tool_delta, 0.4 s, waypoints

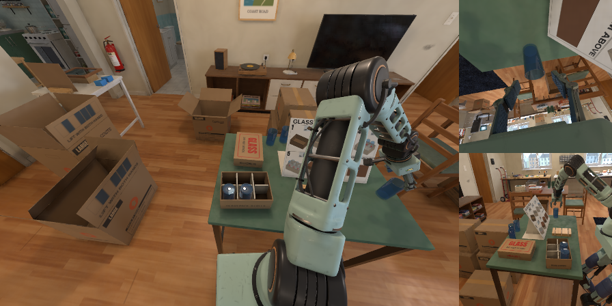R 700 523 369, 64 76 2, -3 0 100, 80. Base. Camera 667, 0 72 70, 100 0 0

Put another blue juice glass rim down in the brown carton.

R521499534500500500493
